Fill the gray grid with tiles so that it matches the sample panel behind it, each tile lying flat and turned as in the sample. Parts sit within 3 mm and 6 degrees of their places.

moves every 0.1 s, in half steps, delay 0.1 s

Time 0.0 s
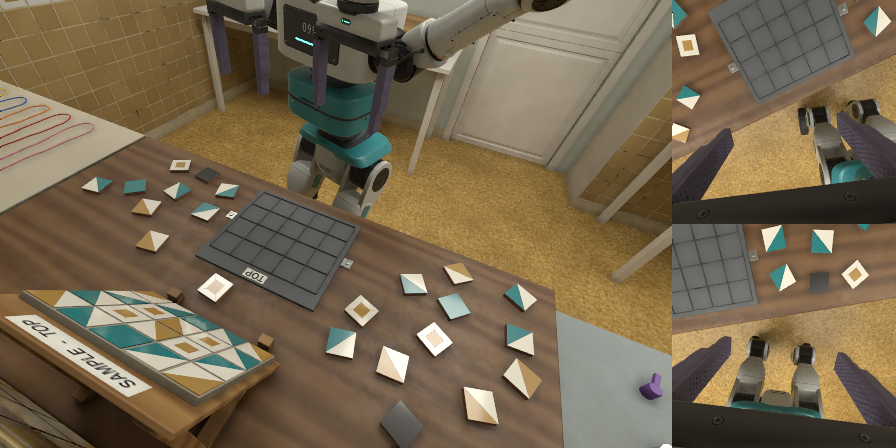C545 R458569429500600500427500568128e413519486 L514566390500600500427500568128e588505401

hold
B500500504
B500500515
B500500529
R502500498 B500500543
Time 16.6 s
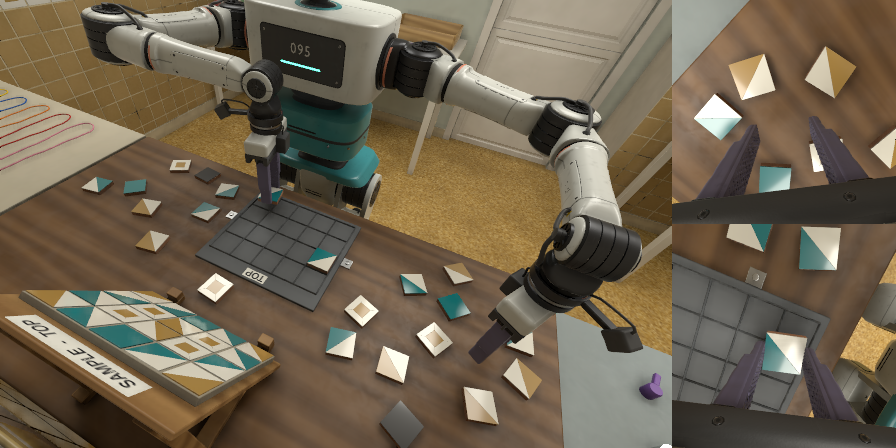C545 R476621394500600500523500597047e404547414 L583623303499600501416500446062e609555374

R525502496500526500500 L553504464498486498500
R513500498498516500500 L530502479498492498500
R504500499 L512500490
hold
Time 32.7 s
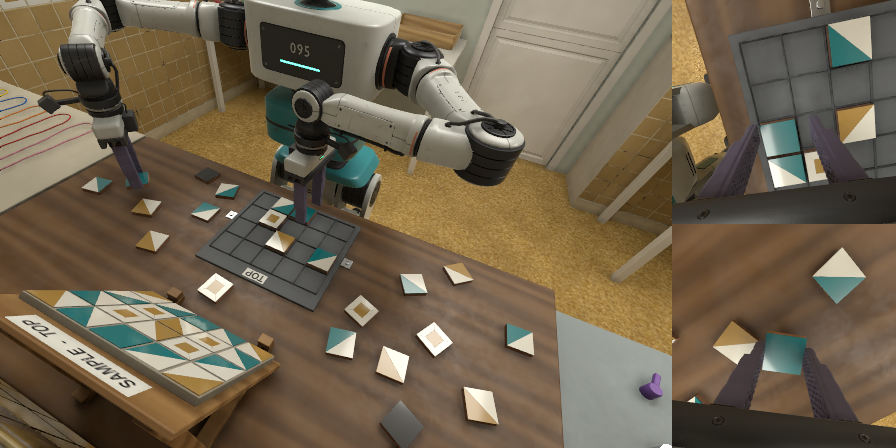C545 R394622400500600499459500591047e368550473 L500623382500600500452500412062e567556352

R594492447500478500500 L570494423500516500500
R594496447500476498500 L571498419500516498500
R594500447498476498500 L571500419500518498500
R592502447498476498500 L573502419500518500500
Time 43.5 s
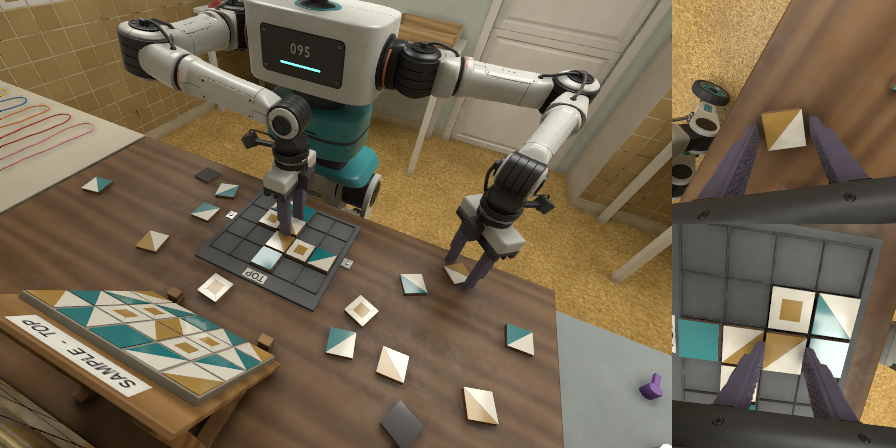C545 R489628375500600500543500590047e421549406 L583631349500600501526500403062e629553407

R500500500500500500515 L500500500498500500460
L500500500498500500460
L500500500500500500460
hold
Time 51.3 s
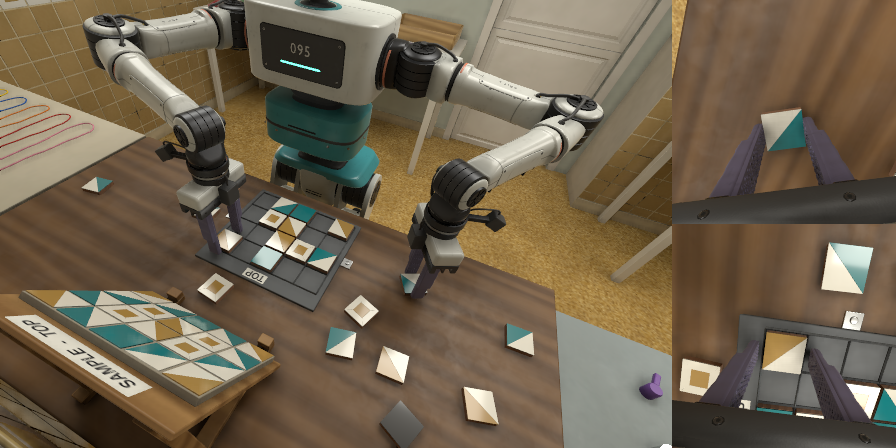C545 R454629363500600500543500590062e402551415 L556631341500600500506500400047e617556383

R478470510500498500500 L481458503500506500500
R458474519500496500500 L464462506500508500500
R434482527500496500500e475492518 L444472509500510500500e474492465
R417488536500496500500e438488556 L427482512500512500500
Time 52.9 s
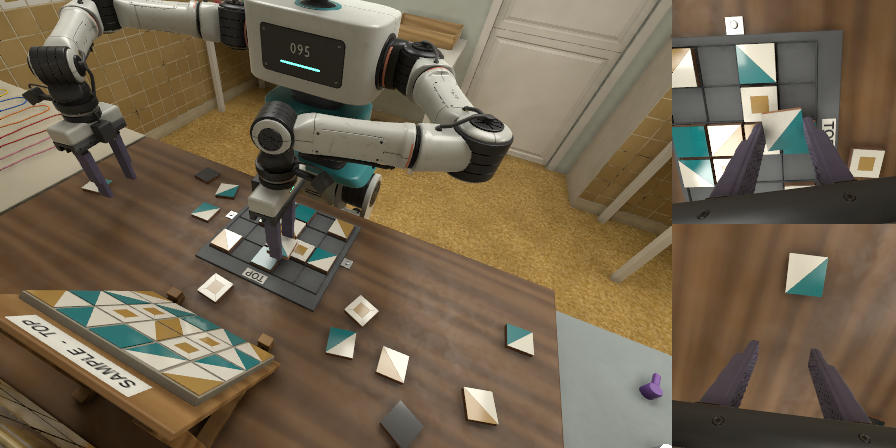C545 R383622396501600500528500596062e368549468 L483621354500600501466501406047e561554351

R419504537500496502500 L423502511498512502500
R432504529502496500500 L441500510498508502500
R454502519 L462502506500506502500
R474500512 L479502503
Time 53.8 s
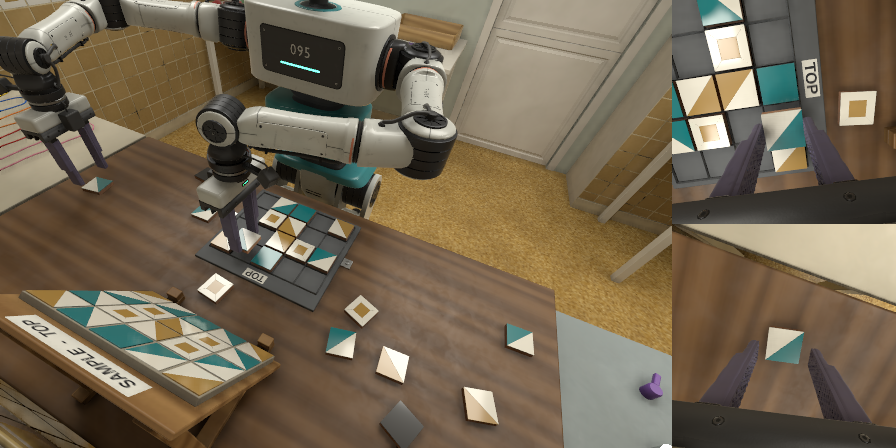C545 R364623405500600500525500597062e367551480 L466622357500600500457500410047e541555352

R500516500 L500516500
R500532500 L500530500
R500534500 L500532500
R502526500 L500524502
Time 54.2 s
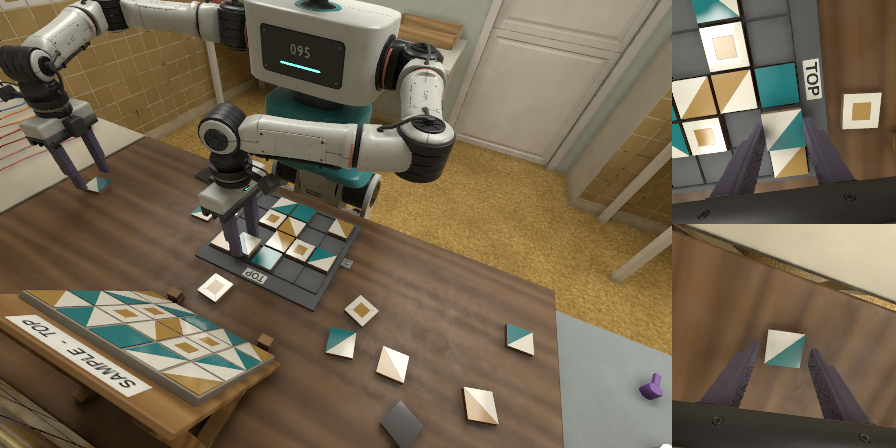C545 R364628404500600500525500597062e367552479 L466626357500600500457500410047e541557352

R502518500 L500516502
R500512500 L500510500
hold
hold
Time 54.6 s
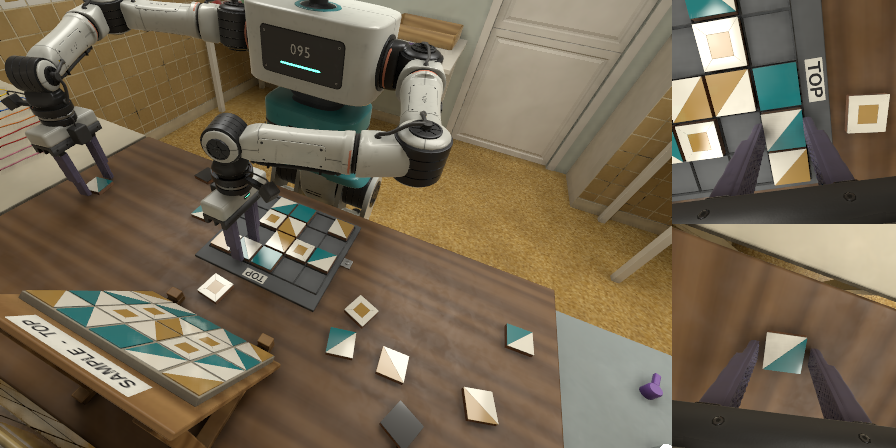C545 R364631404500600500525500597062e367553479 L466629357500600500457500410047e541559352

R500500500500500500460 L500500500500500500515
R500500500500500500460
R500500500500500500460
R500500500500500500460
R500500500500500500490
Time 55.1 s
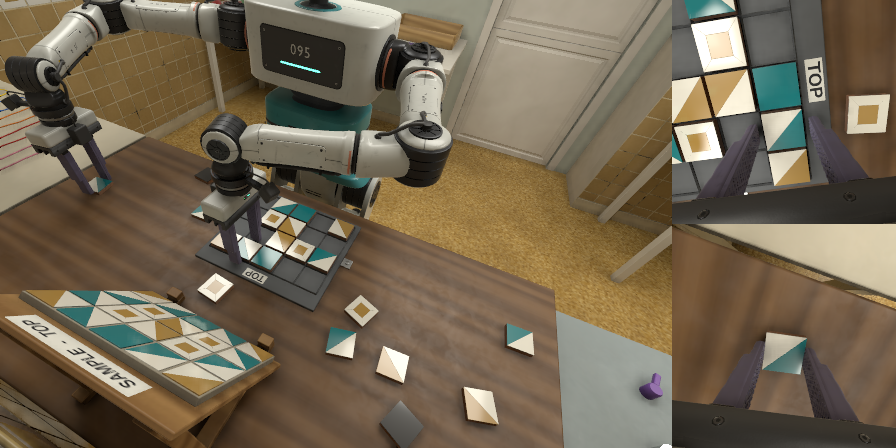C545 R364631404500600500525500597047e367553479 L466629357500600500457500410062e541559352

R500500500500500500490
R500496500500500500490 L500498500
R502478500 L502486500500498500500
R508460499 L505474497
R531456497500502500500 L516470489500498500500
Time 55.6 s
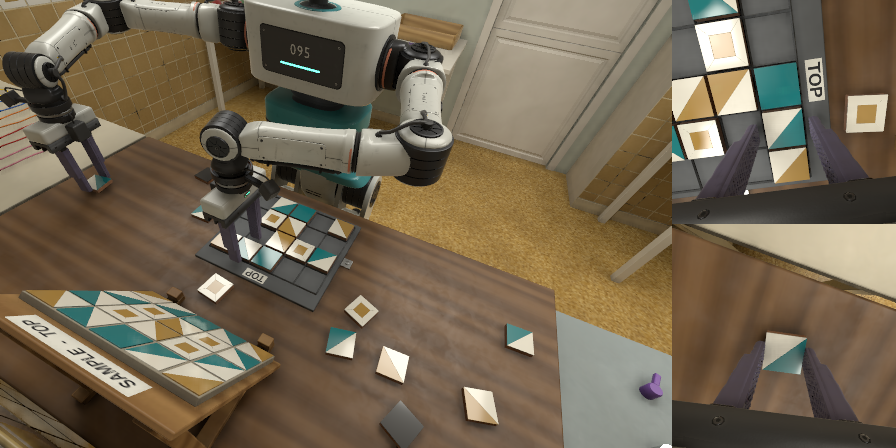C545 R364628404500600500525500597047e367552479 L466627357500600500458500409062e541558352

R558462492 L530474479500496500500
R586472486500502500500e501486480 L548482470500496500500
R602482485500504500500e503482468 L564488458500494500500
R608492484500504498500 L578494448500494500500
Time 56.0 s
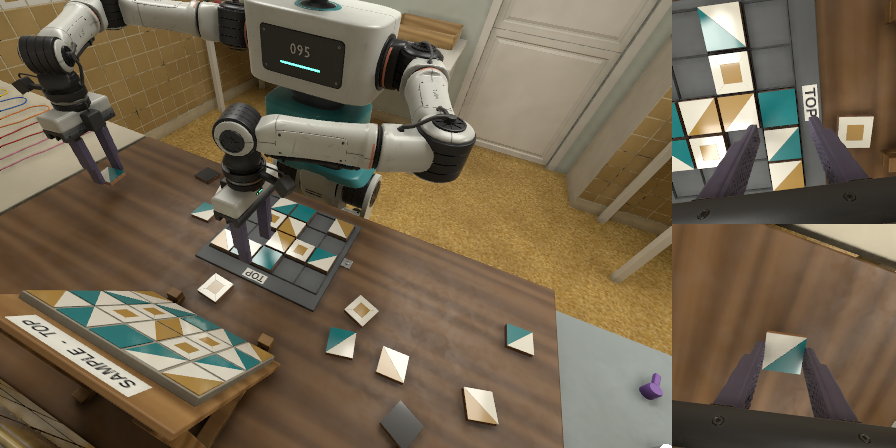C545 R379621402499600500527501596047e367550477 L474622352500600500461500408062e548555351

R608498484500504498500 L587498442500494500500
R608500484500504498500 L589500440500494500500
R608500486500504498500 L589502440500492498500
R608500484500504498500 L589502440500492498500
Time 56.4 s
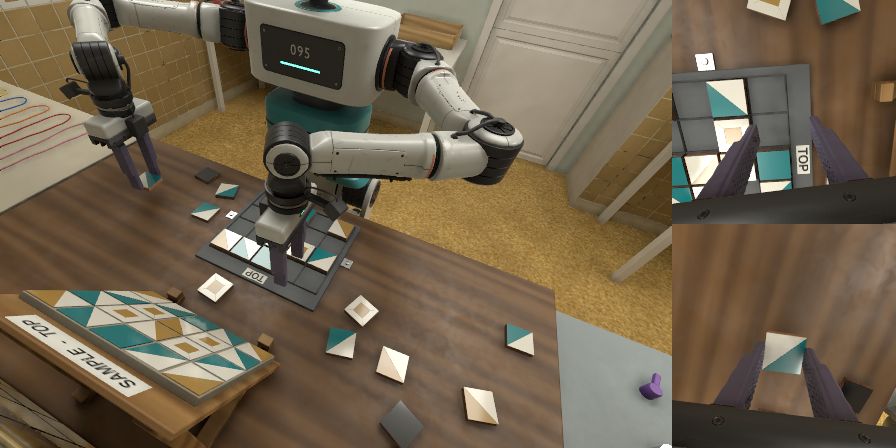C545 R403620398499600500530500595047e369548467 L493622338499600500465500406062e566556352

R608500484500504498500 L592500439500494500500
R610500484500504500500e530488420 L592500439500494500500e560492518
R608500484498504500500e541488416 L589500440500494498500
R608502484498504498500e544492420 L589502440498492498500
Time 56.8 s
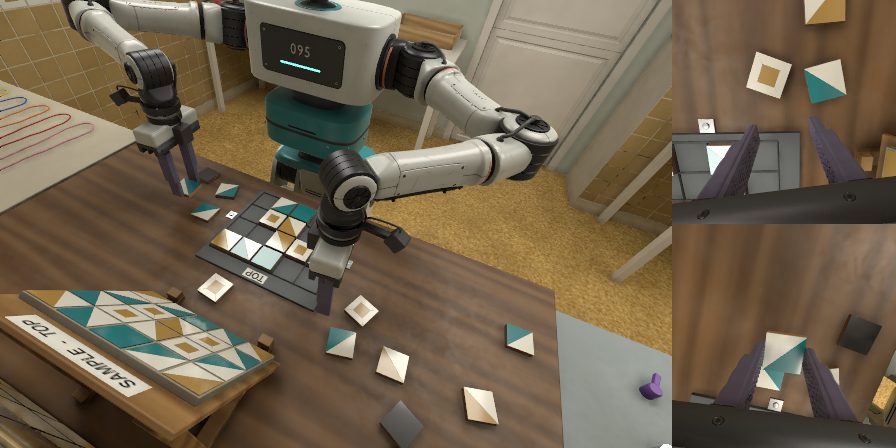C545 R428620394499600500533500594047e374546449 L513622325499600500470500405062e581555356

R608502484500504498500 L591502441498492500500
R608498484500504498500 L592500439500494500500
R608500484500504498500 L592500439500494498500
R606502484498504498500 L589502440498494498500
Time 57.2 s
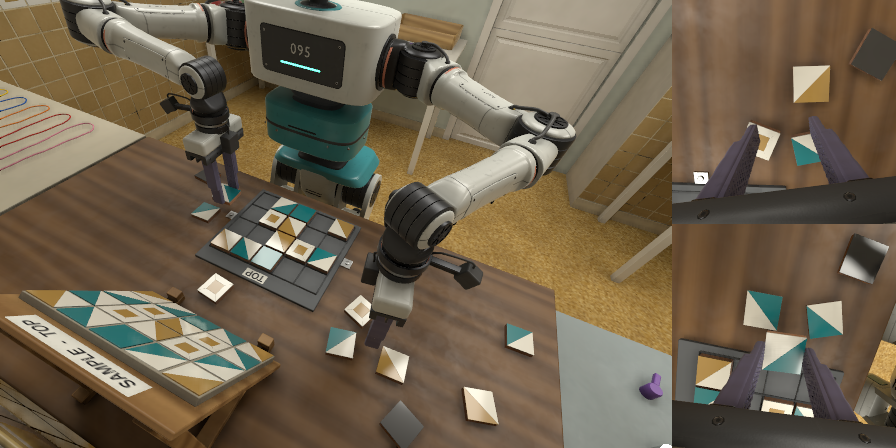C545 R452620390500600500537500593047e386545430 L534622311499600501475500403062e590555360

R608502484498504500500 L589502440498492500500
R608500484498504500500 L590502438500492500500
R608500484500504498500e590498447 L590502438500494500500
R608502484500504498500e591500455 L585502444498494498500
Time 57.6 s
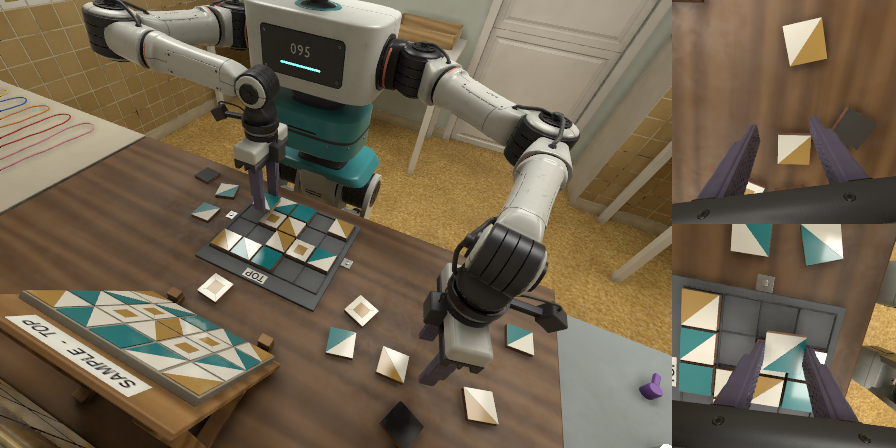C545 R476621387499600500540500592047e404545414 L554623297499600501481501402062e592556361

R606504484498504498500e596502462 L578502446496494497500
R600504485 L565502454498496500500
R589502487498502500500 L549502466498496500500
R564502491 L530502477
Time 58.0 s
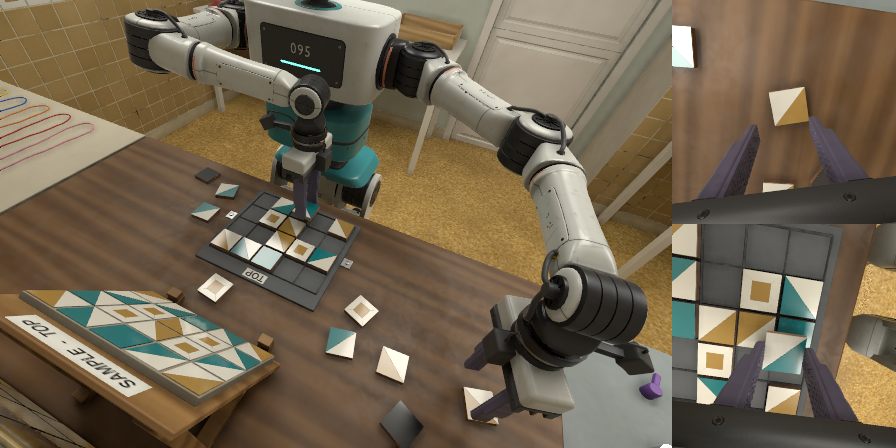C545 R499621383500600501542500591047e426545405 L570623286499600501484501401062e588556359

R538500494 L517500487
R515500496 L505498493
hold
L500500500
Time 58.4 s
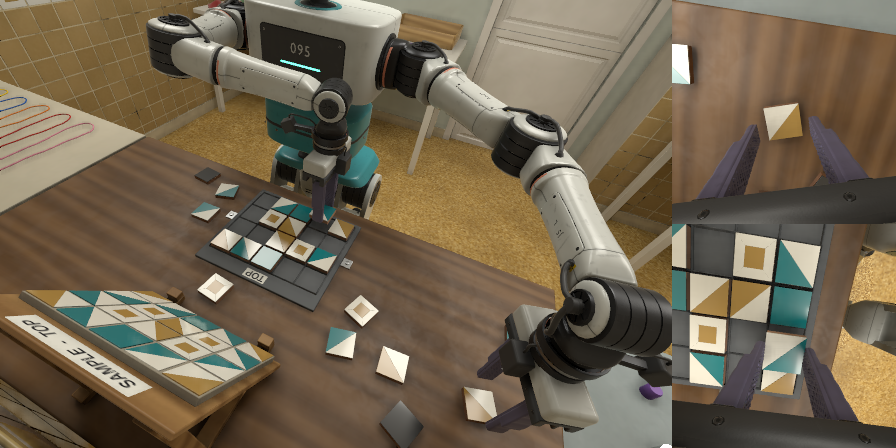C545 R507622382500600500542500591047e435546403 L573623283499600500485500401062e586556358

hold
R498502500 L500504500
R498516500 L500516500
R500528500 L498530502500498500500
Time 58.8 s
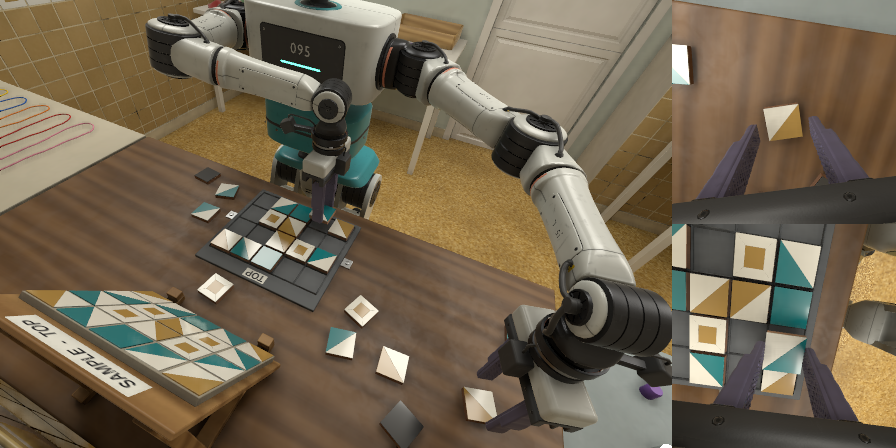C545 R506622382500600500542500591047e435546403 L573624283500600500485500401062e586556358

R500530500 L498532500
R500526500 L500526500
R500518500 L500518500
R500510500 L500512500
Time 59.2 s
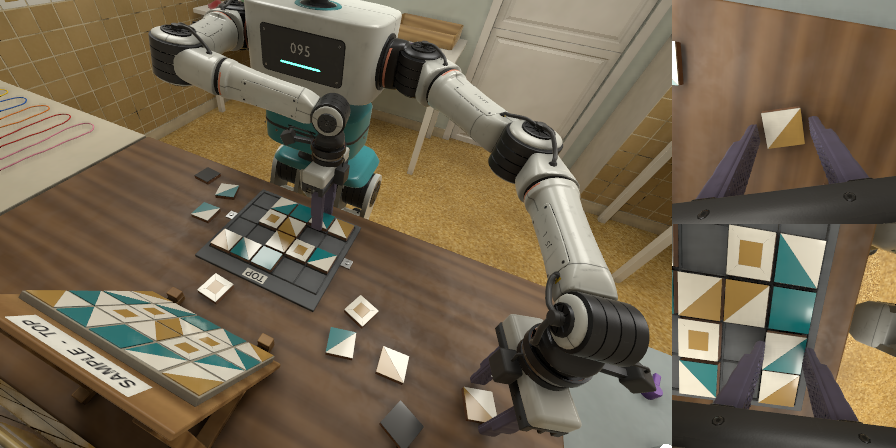C545 R506629382500600500542500591047e435549403 L573630284500600500486500401062e585558358

hold
hold
R500502500500500500515 L498500500500500500460
L500500500500500500460
L500500500500500500460
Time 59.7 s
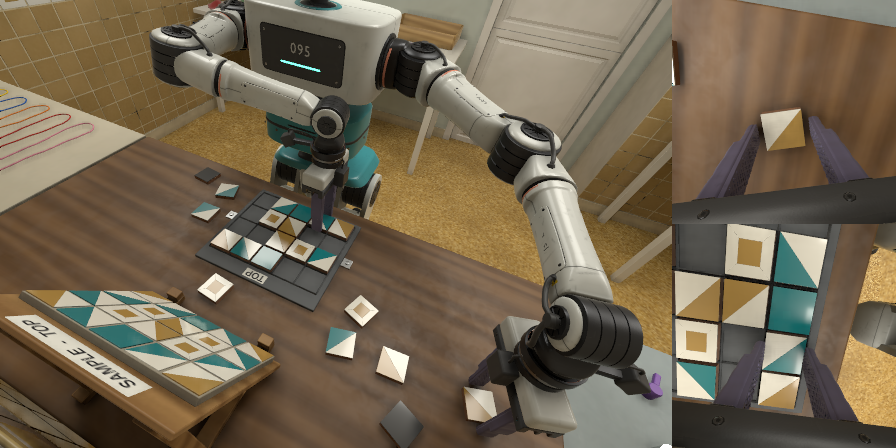C545 R506629382500600500542500591047e435550403 L573631284500600500486500401062e585559358

L500500500500500500460
L500500500500500500490
L500500500500500500490
R500496500 L500496500500500500490
R500484500 L500480502500494500500
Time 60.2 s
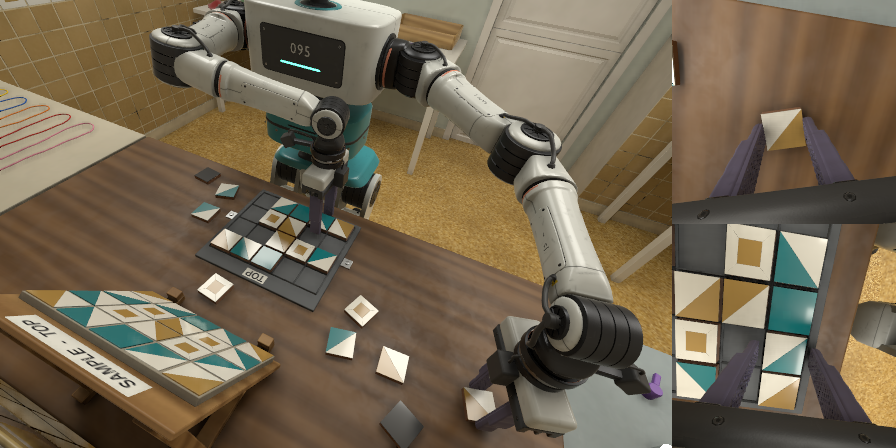C545 R506630382500600500542500591062e435550403 L573631284500600500486500401047e585559358

R496472501500498500500 L495462505500486500500
R487470506500494500500 L477456518500474500500
R474474510500494500500 L455460535500466500500
R461480516500492500500 L435472550502464500500
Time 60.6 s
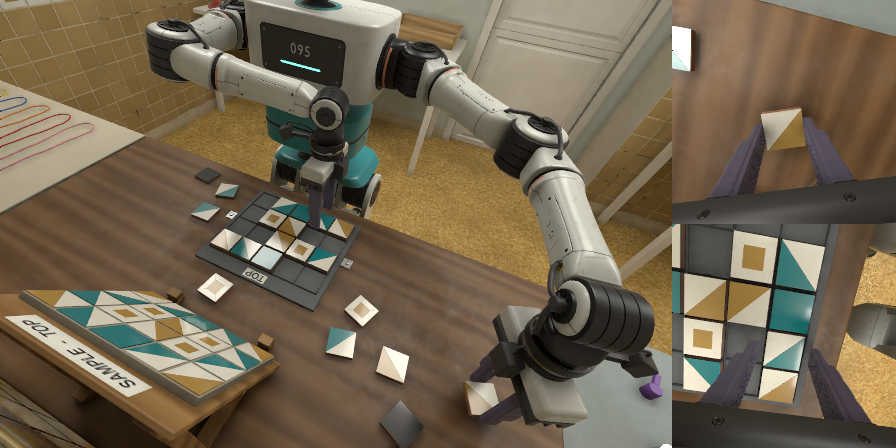C545 R505625382500600500540500592062e434547403 L571625285500600500497500400047e588556359

R448488519500490500500 L421482559502462500500
R433496525500488500500 L416492565502462500500e521492510
R422498529502488500500 L415498567502462502500
R413500534502488500500 L415500567502462502500
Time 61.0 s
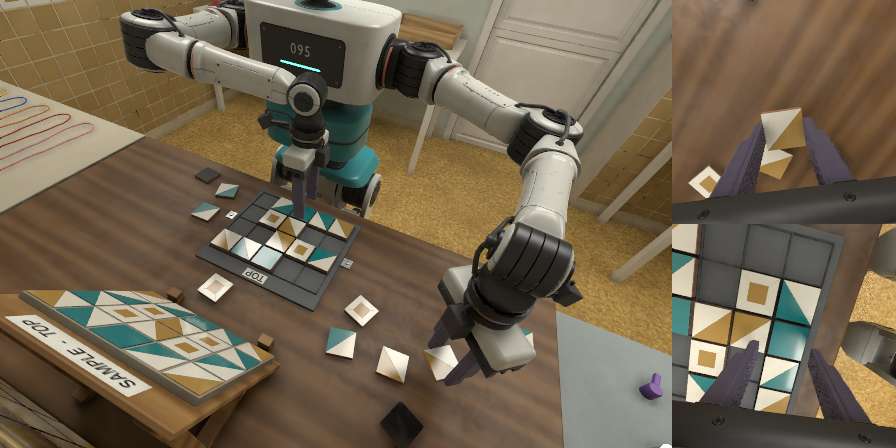C545 R494622387500600499533501594062e421545406 L555620298501600499526499403047e594554362

R409502535502488500500 L416502565502462500500
R406502537502488502500 L416502565502462500500
R406502537500488502500 L416502565502462502500
R407502535500486500500 L416502565502462502500
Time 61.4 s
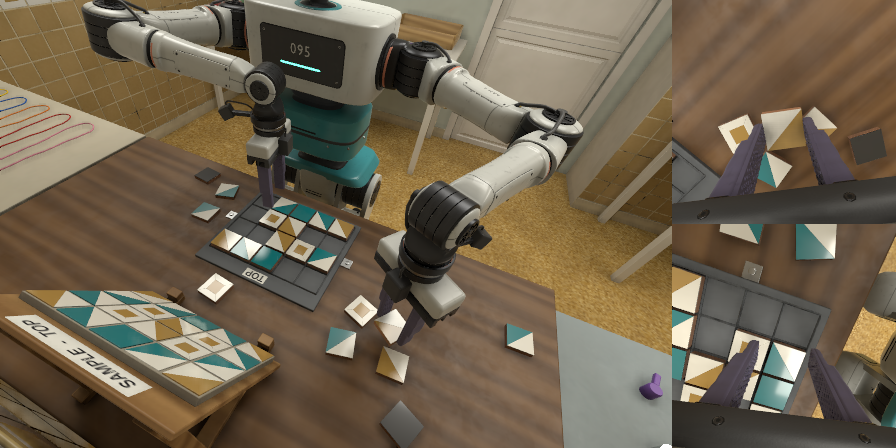C545 R474622395500600500524500597062e402544416 L536620313501600499553499415047e593555362

R409502535502488500500 L416502565502462500500e469496482
R420504531502490502500 L416502565500462500500
R432506527502490502500 L418502563500462500500
R446504521502490502500 L423504560502464502500
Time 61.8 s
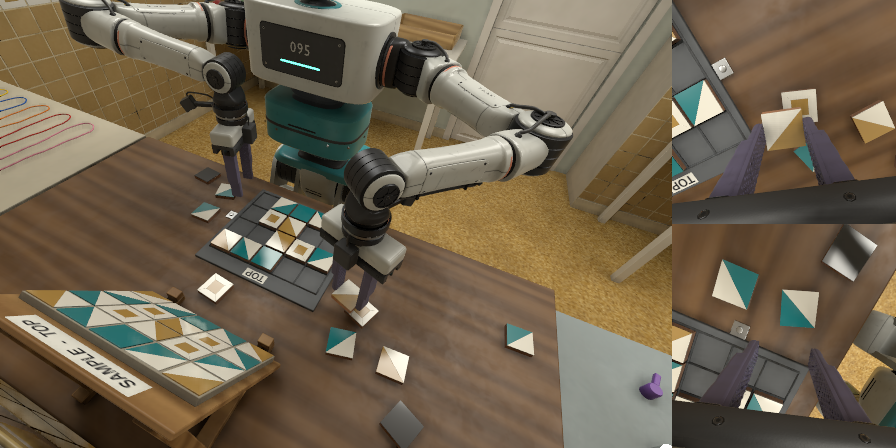C545 R454622403501600499515501599062e385545431 L518621328501600499575499434047e586554358

R459502515502492500500 L430504553502466502500
R472502509 L451504538500474500500
R485502507502498502500 L472502522500484500500
R493502503500498502500 L488500510502492502500
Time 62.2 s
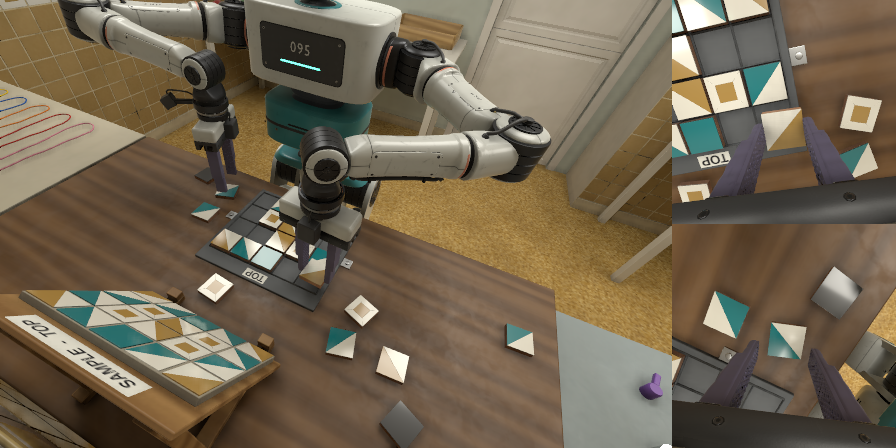C545 R445623406501600500510500600062e378546441 L503622339501600500589499454047e577555354

hold
hold
R500516500 L498516500
R500532500 L498530500
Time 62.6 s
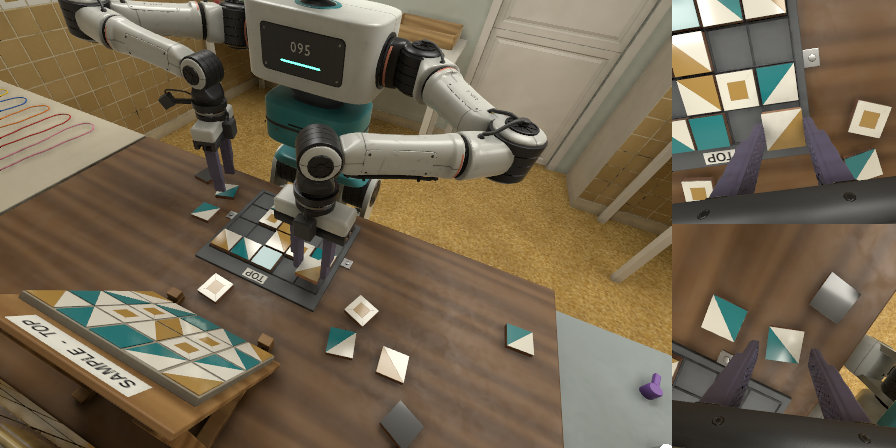C545 R444623407500600500508500600062e378546442 L502622341500600500590501457047e576556354

R500532500 L498530500
R500526500 L500524500
R500518500 L500516500
R500512500 L500510500
